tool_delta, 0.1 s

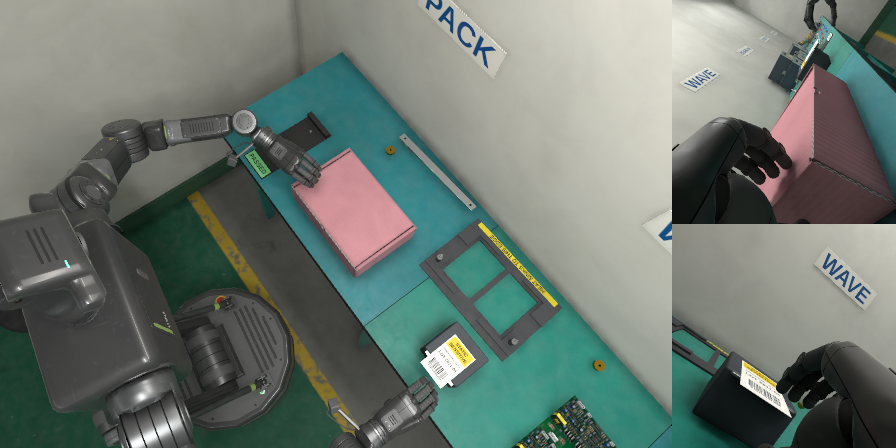R 207 1158 13, 58 70 41, 57 -71 41, 48, tips 15 15 125, 21 78 125, 5 78 125, -13 79 121, -28 81 110. L -66 1162 572, 59 80 -10, -52 48 71, 48, tips 15 -16 124, 22 -78 125, 4 -78 125, -12 -79 122, -27 -80 110. Base. Camera 1244, 1 94 35, 100 -1 0

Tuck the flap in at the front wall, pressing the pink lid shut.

R500504505500500500493t500505500i500496500m499496500r500496500l500498500 L503502503499501501498t500500500i501505500m500500500r500500500l500500500 B500500500
